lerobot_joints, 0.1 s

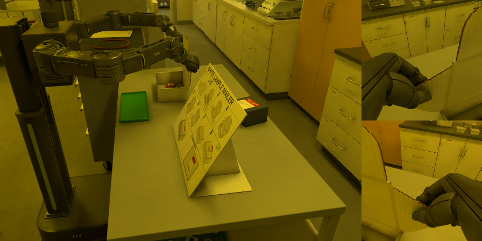R joints 93 45 -91 91 81 -44 65, 632 -111 173, 1 57 -82, 100 -4 -2, 0, tips 13 35 104, 20 45 105, 6 46 105, -8 34 54, -18 33 49. L joints 96 50 -95 82 104 -42 36, 644 184 173, -4 -58 -82, -100 5 2, 0, tips 13 -34 104, 20 -44 105, 4 -44 104, -8 -34 55, -18 -33 49. Torso joints 693. Base. Camera 404 -1365 621, 12 86 -49, 99 -15 -2
{"right_j1.pos": 93.4, "right_j2.pos": 45.3, "right_j3.pos": -91.1, "right_j4.pos": 91.3, "right_j5.pos": 81.2, "right_j6.pos": -43.8, "right_j7.pos": 65.1, "right_grip.pos": 0, "right_thumb_x.pos": 12.9, "right_thumb_y.pos": 35.4, "right_thumb_z.pos": 104.5, "right_index_x.pos": 20.2, "right_index_y.pos": 45.4, "right_index_z.pos": 105.3, "right_middle_x.pos": 5.6, "right_middle_y.pos": 45.7, "right_middle_z.pos": 105.0, "right_ring_x.pos": -8.2, "right_ring_y.pos": 33.9, "right_ring_z.pos": 54.5, "right_little_x.pos": -18.1, "right_little_y.pos": 33.1, "right_little_z.pos": 49.3, "left_j1.pos": 95.5, "left_j2.pos": 50.3, "left_j3.pos": -94.8, "left_j4.pos": 82.0, "left_j5.pos": 104.0, "left_j6.pos": -42.2, "left_j7.pos": 36.4, "left_grip.pos": 0, "left_thumb_x.pos": 12.6, "left_thumb_y.pos": -34.2, "left_thumb_z.pos": 104.1, "left_index_x.pos": 19.8, "left_index_y.pos": -44.4, "left_index_z.pos": 105.2, "left_middle_x.pos": 4.4, "left_middle_y.pos": -44.4, "left_middle_z.pos": 104.4, "left_ring_x.pos": -8.0, "left_ring_y.pos": -33.6, "left_ring_z.pos": 54.6, "left_little_x.pos": -18.2, "left_little_y.pos": -32.9, "left_little_z.pos": 49.2, "t1.pos": 693.5, "forward.pos": 0.0, "left.pos": 0.0, "turn_left.pos": 0.0}

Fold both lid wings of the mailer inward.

{"right_j1.pos": 93.4, "right_j2.pos": 45.4, "right_j3.pos": -91.1, "right_j4.pos": 91.3, "right_j5.pos": 81.2, "right_j6.pos": -43.8, "right_j7.pos": 65.1, "right_grip.pos": 0, "right_thumb_x.pos": 19.7, "right_thumb_y.pos": 75.9, "right_thumb_z.pos": 75.0, "right_index_x.pos": 15.2, "right_index_y.pos": 24.4, "right_index_z.pos": 93.6, "right_middle_x.pos": 3.2, "right_middle_y.pos": 26.8, "right_middle_z.pos": 92.4, "right_ring_x.pos": -8.2, "right_ring_y.pos": 33.9, "right_ring_z.pos": 52.5, "right_little_x.pos": -17.0, "right_little_y.pos": 33.1, "right_little_z.pos": 48.1, "left_j1.pos": 95.6, "left_j2.pos": 50.4, "left_j3.pos": -94.8, "left_j4.pos": 82.0, "left_j5.pos": 104.0, "left_j6.pos": -42.2, "left_j7.pos": 36.5, "left_grip.pos": 0, "left_thumb_x.pos": 19.6, "left_thumb_y.pos": -72.2, "left_thumb_z.pos": 77.1, "left_index_x.pos": 15.1, "left_index_y.pos": -24.5, "left_index_z.pos": 93.8, "left_middle_x.pos": 3.9, "left_middle_y.pos": -25.8, "left_middle_z.pos": 92.2, "left_ring_x.pos": -8.1, "left_ring_y.pos": -33.6, "left_ring_z.pos": 52.7, "left_little_x.pos": -17.2, "left_little_y.pos": -33.9, "left_little_z.pos": 47.2, "t1.pos": 693.5, "forward.pos": 0.0, "left.pos": -0.1, "turn_left.pos": 0.0}
